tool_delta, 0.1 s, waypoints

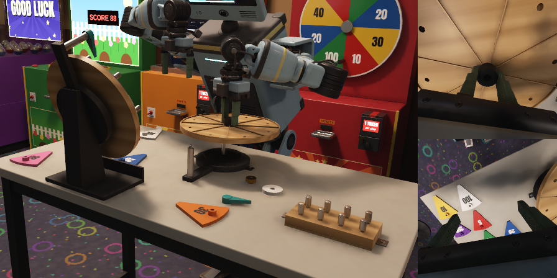R -106 219 1537, 0 100 0, 74 0 -67, 110. L 72 321 1284, 0 100 0, 64 0 -77, 33. Base. Camera 1304, 1 29 96, 100 -3 0

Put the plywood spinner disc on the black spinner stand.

R500500501 L493479509500500501467
